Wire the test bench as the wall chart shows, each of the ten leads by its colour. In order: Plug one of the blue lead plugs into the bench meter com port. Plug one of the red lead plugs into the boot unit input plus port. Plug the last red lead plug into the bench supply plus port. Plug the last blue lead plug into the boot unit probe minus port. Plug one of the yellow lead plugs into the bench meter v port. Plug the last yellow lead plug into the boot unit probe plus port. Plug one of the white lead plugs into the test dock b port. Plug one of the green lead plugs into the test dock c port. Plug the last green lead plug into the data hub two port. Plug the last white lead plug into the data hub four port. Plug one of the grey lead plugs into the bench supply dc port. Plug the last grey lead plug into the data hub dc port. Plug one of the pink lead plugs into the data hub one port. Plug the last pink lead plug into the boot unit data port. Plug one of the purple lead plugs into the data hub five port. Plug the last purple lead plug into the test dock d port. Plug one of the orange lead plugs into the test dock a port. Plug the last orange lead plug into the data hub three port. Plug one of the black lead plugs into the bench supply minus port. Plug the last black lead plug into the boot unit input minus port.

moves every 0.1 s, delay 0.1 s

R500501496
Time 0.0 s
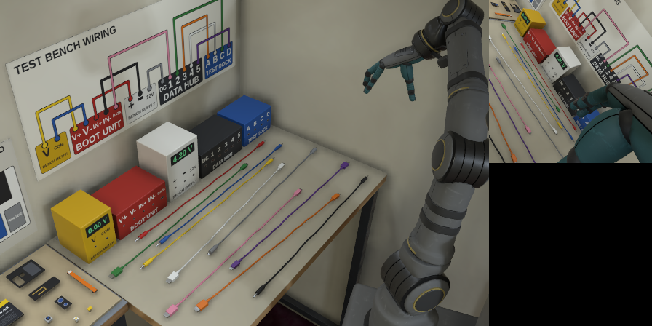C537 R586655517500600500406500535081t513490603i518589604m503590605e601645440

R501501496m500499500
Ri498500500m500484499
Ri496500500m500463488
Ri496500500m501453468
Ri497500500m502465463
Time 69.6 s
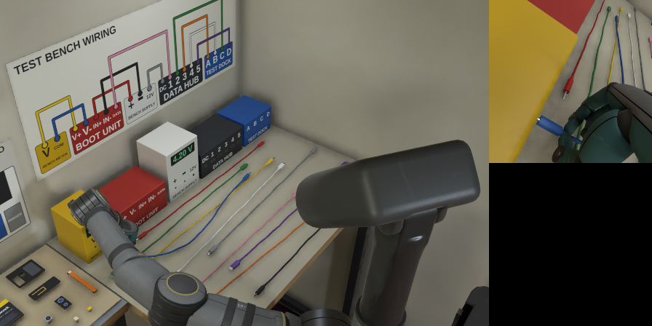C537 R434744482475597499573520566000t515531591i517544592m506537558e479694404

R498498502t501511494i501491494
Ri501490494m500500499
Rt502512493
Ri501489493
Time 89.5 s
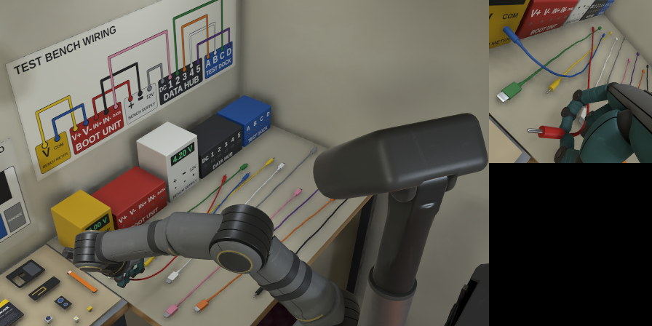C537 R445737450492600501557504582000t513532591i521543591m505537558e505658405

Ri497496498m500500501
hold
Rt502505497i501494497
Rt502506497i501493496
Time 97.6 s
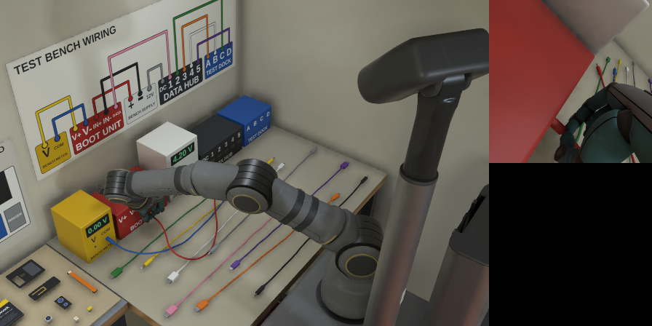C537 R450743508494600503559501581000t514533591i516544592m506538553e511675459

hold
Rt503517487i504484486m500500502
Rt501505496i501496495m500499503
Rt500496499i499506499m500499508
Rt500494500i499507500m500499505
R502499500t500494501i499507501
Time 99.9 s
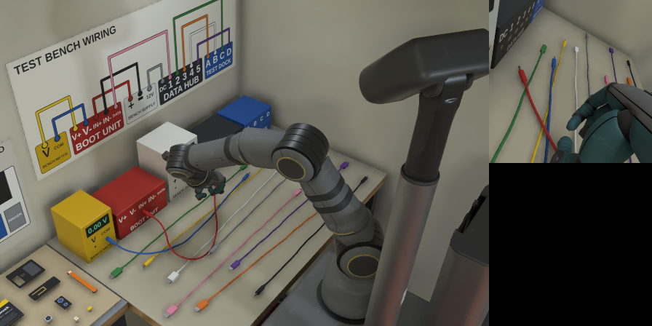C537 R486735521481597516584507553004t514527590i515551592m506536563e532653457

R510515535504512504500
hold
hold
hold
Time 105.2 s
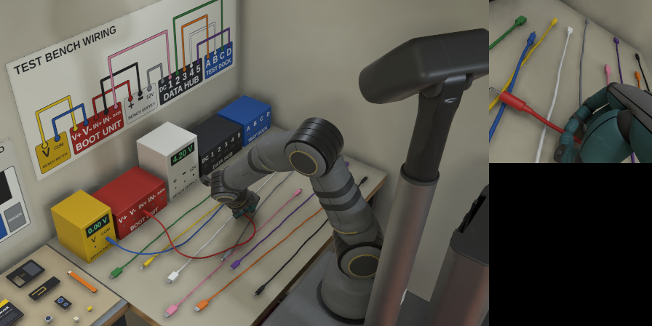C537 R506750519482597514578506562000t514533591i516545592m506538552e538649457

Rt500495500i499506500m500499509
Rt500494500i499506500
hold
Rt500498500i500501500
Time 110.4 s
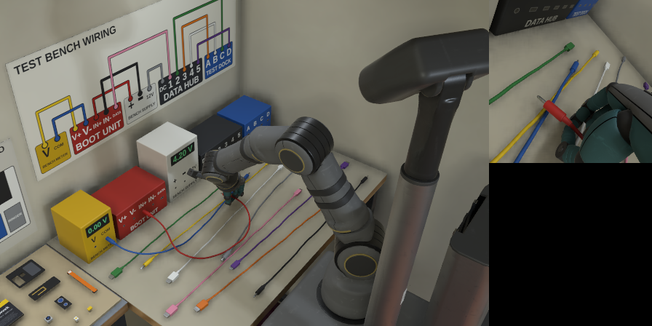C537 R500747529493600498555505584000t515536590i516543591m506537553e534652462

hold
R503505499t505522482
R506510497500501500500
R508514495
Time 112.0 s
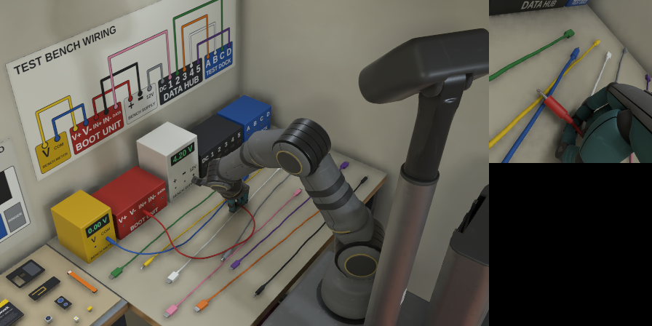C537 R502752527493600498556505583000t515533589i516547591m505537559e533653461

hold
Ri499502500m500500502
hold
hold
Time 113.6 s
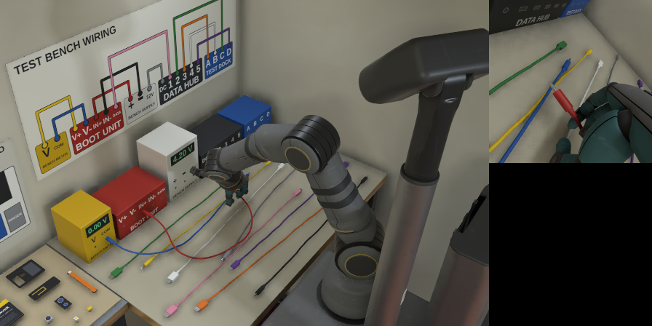C537 R502745528493600498556505583007t515526591i515554592m505537562e537650461

hold
R500501501t500496500i500503500
R501507501t499491500i499509500
R503513501t498486501i498514500
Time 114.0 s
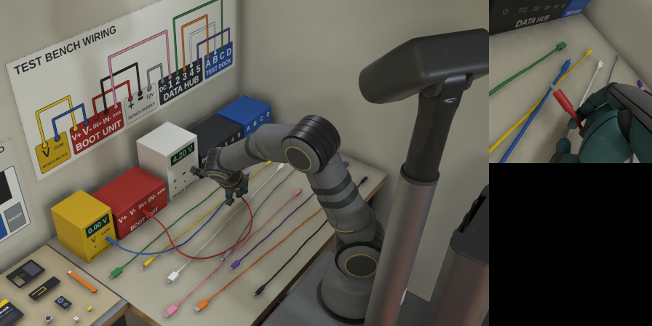C537 R502745528493600498556505583008t515525591i515554592m505537562e537650461

R504518501t498488502i498514501
R505518501t499490501
R504514502
R504508503
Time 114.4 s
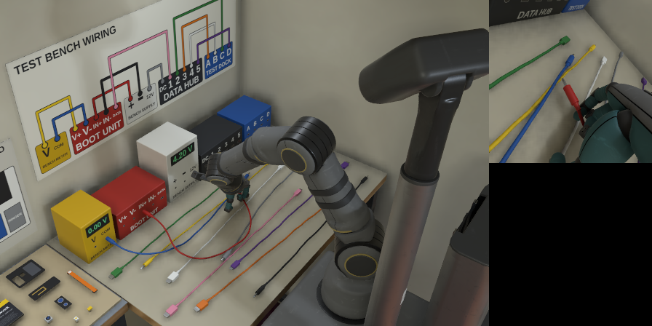C537 R503750528493600498556505583031t513510592i513570593m505537562e534652461

R503503503
R503501503
R502500503
R502500503
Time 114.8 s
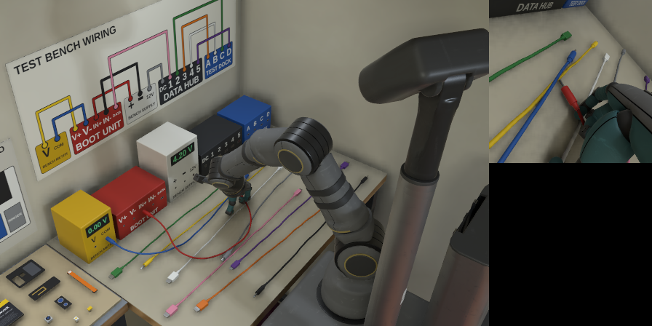C537 R504751529493600498556505583033t513508592i513571593m505537562e534652462

hold
R501500502
hold
hold
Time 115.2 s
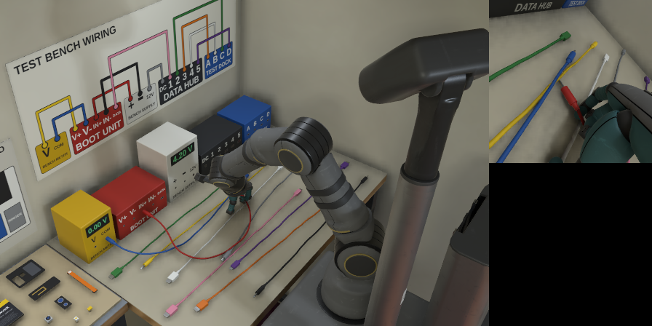C537 R504751529493600498556505583033t513508592i513571593m505537562e534652462

hold
R500498500501500500500t500495506i501506507
R499497500502500499500t500491510i501513512
R498497499t499486511i502515511
R498500499502500498500t500486505i502513506
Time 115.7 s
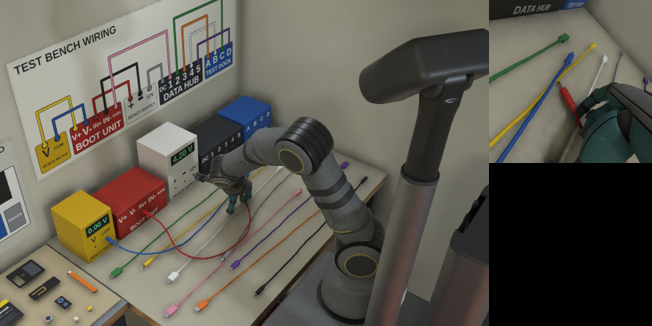C537 R504750529493600500556504583038t513504598i513571599m505537562e535652461

R499504500501500498500t501492501i503510501
R499503500501500498500t500496499i502506499
R499500499501500498500
R499499499502500499500
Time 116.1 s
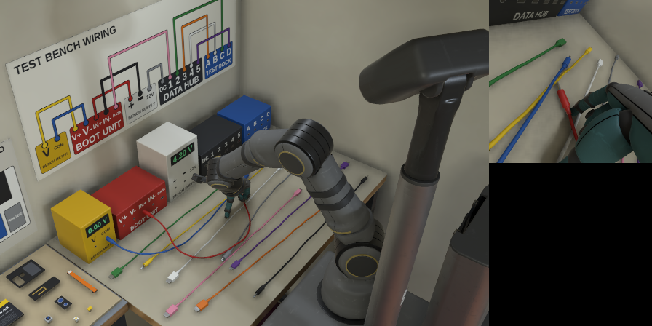C537 R503749528496600503556500583057t513491603i515583605m505537562e534652460

R499497498502500499500t500499500i500501500
R499496498502500499500i499501500
R499497499i498504499
Ri498504499
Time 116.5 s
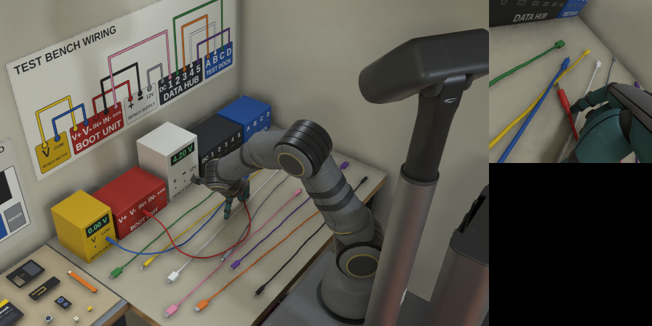C537 R503749528497600505556498583059t513489603i515585605m505537562e534652459

hold
hold
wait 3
R500493500t500505501i500491499
R501486501500501500500t500509500i500484492
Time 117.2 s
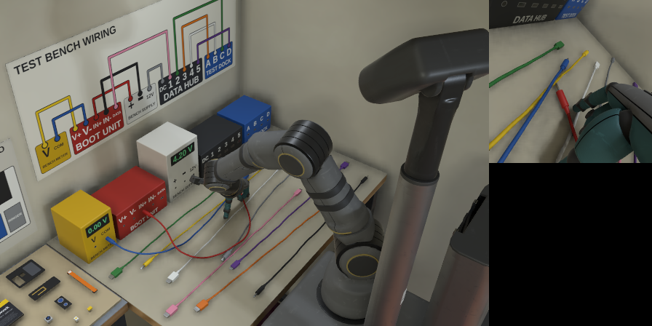C537 R503748528497600506556497583060t513489603i513588604m505537562e534652459

R502482502499505500500t500512495i500484488
R504483504499511501500t500513489i500489489
R505487506498517501500t500512487i501490494
R507491507498521502500t500511491i501490498
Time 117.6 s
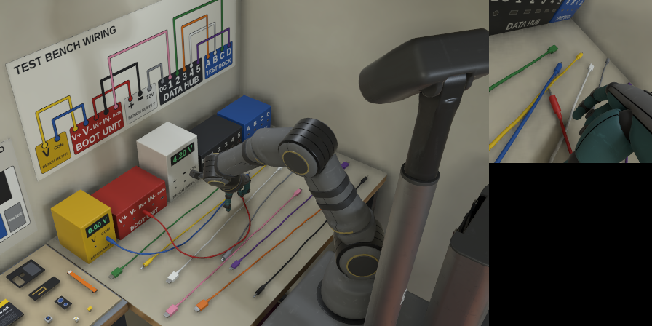C537 R503743528497600505561498579035t513505597i513568593m505537562e536651459

R508493508497524502500t501511495i501490499
R508493508497525503500t501510499i501492500
R509493508497526503500t501511500
R508493508498525503500t501508500i501496500
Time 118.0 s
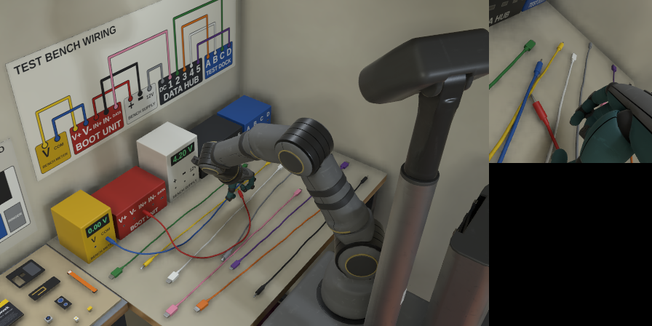C537 R505741530496600504576501564018t514516591i514558592m505537562e534652461

R508494508498524503500t501506500i500497500
R507495507499521503500t499497499i500496499
R505496505499514502500t500504497i502489495m500500498
Rt500501500i499500500m500500501
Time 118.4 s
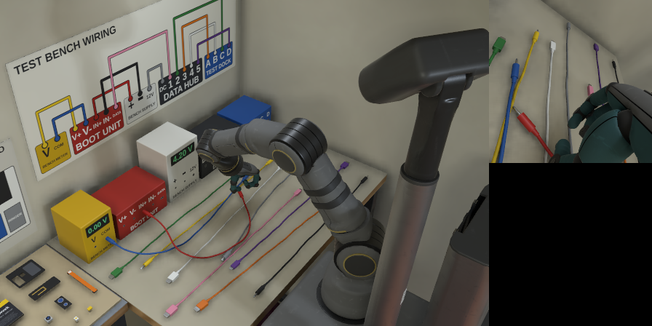C537 R508739533493600503591505541009t514523591i515552591m505537562e531654464

Ri499503501m500500501
R500500501500501500500t500500501m500500501
hold
hold
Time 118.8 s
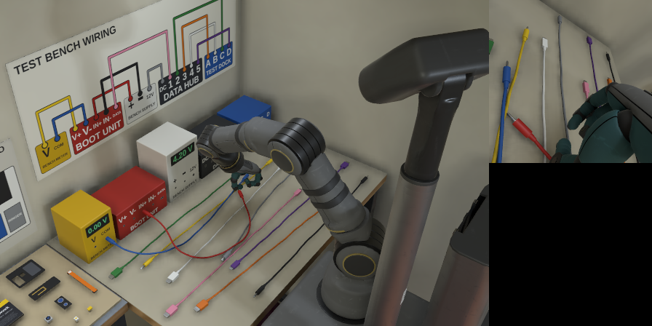C537 R508739533493600503593506537007t514525591i515553591m505537563e531655465

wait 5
R499510505
R497520509500501500500
R495530511
R495533510
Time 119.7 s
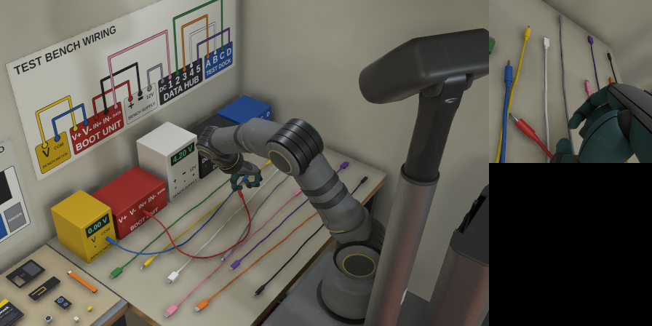C537 R508741534493600503593505536007t514526590i515553591m505537563e530656466

R497529507
R498523504
R500514502
hold
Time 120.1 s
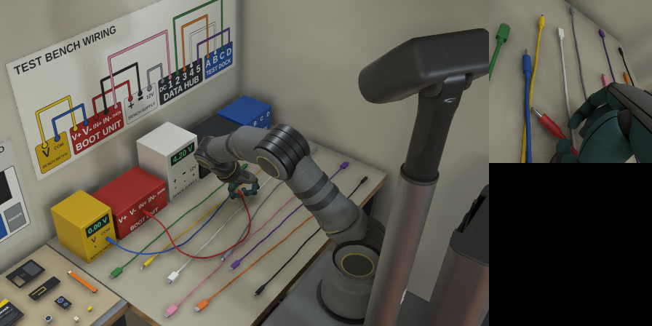C537 R507750536493600503593505536007t514526590i515553591m505537563e525661469

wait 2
Ri500499500
hold
Rt500503500i500498501
Rt500505500i500496500
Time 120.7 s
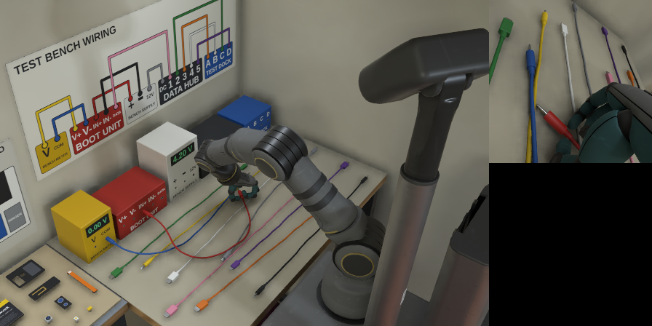C537 R507752537493600503593505536006t514526590i515553592m505537563e524661469

Rt500504500i500495500
Rt500503500i501495500
Rt500502500i501495500
Rt500503500i501495500
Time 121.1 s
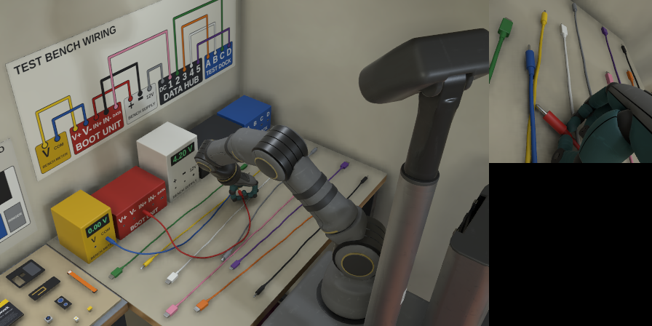C537 R507752537493600503593505536000t514530591i515548592m505537562e524661469

Rt500503500i500494499
Rt500500499i500498499
Rt501509495i502490494m500500499
Rt503518488i504482487m500500497
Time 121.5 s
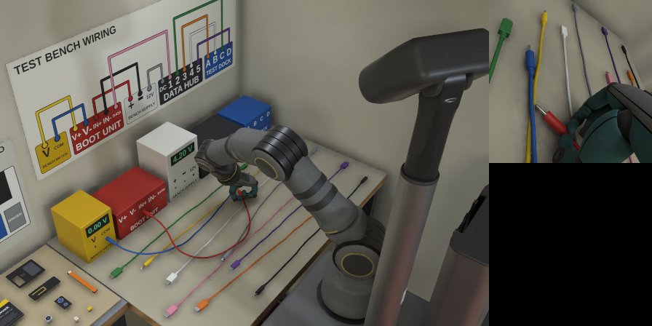C537 R507752537493600503593505536000t514531591i515546592m505536562e524661469

Rt504523483i505478481
Rt504522484i505480482m500500497
Ri505480483m500500497
hold
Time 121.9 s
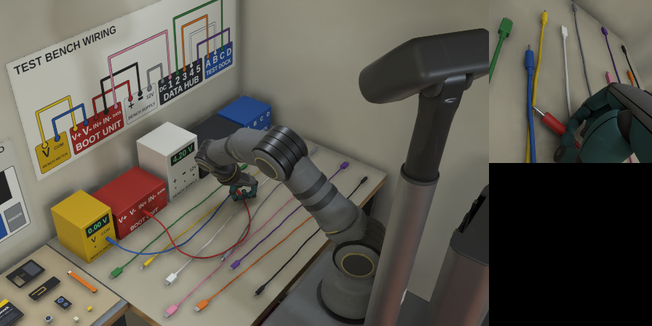C537 R507752537493600503593505536000t514533590i516544591m505537559e524661469

R500500500t504522484m500500497
R501494496
R502487492
R497475487500496500500i505479482m500500498
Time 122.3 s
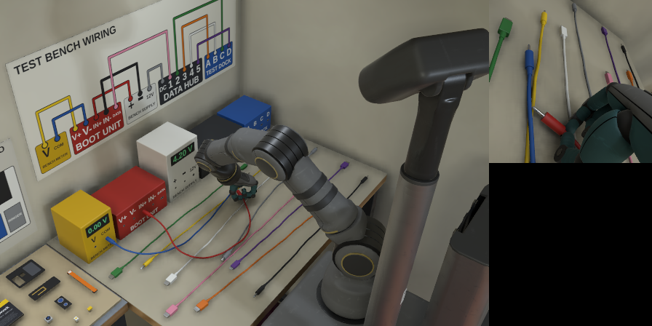C537 R507751536493600503593505536000t514533590i516544591m505537556e525661468

R488465483500491499500
R470461477501480498500
R452463471502470498500t505523483m500501498
R436476469503463497500
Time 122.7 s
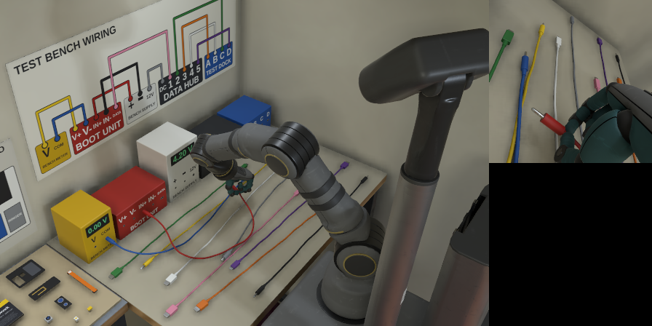C537 R502741531494600503589504546000t514533590i516544591m505537554e528656464

R430489470504461498500
R445498478503471498500
hold
R486501495
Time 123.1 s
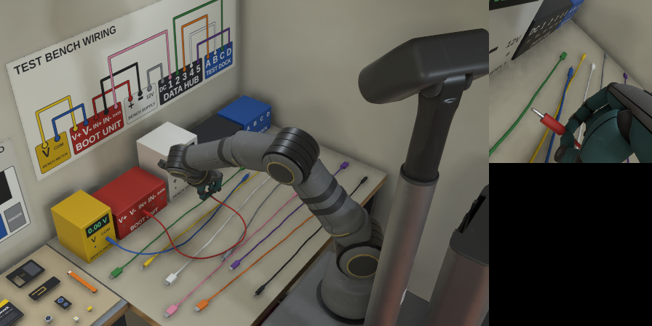C537 R483737522495600504565500576000t514533590i516544592m505538552e528656458

R496500499500497501500
hold
hold
hold
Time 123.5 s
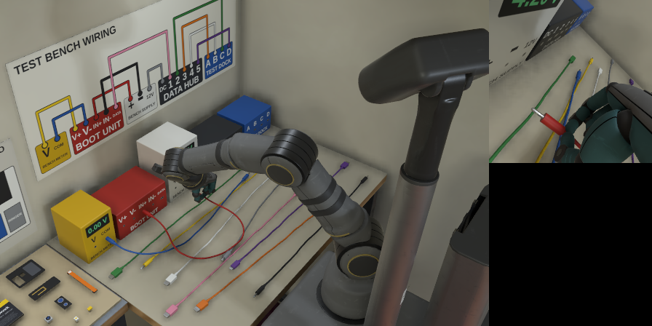C537 R481738521494600504563500578000t514533590i516544592m505538552e528656457

R495504506500502500500
R489509511499505499500
R481515517499507499500
R476517520499507499500
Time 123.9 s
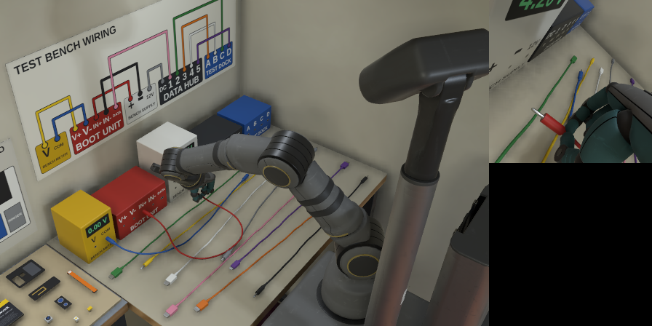C537 R479739523495600504566500575000t514533590i516544592m505538552e524659459

R477514519
R482509515500503500500
R488504511
R492502508
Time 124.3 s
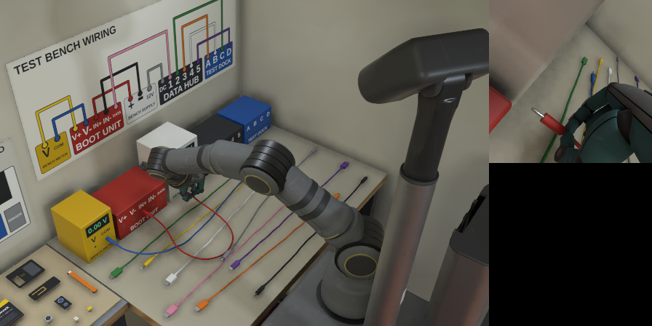C537 R473743528496600504569500573000t514533590i516544592m505538552e518666463

R494501506
R495500505
R495499504
R496499504
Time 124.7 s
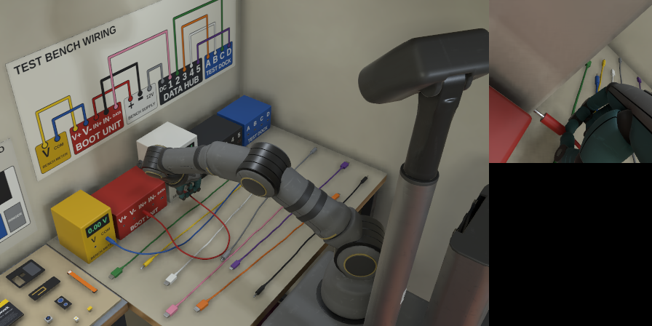C537 R471743530496600504569500572000t514533590i516544592m505538552e516668464

R496500504
R497500504
R497500503
hold
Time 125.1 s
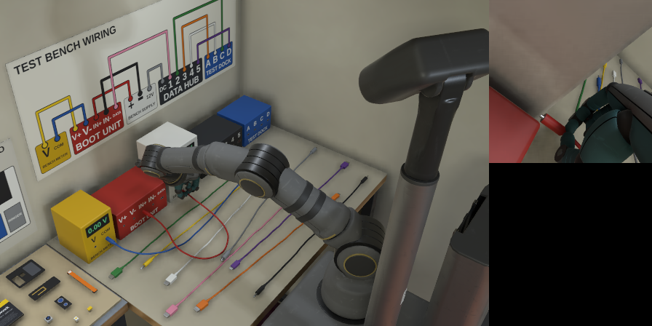C537 R470743531496600504569500572000t514533590i516544592m505538552e515670465

hold
hold
hold
R496499501500504500500
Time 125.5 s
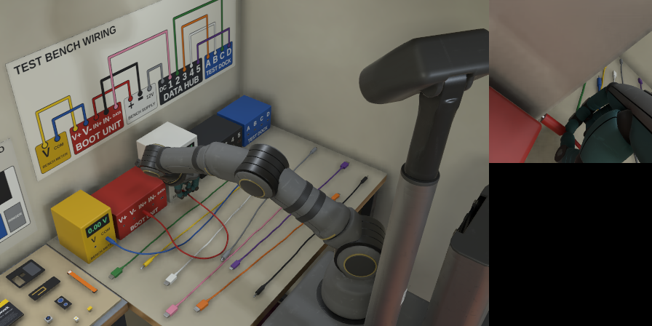C537 R470743531496600504569500572000t514533590i516544592m505538552e515670465

R494499501500507500500
R492500503500507500500
R493500503
R493500504
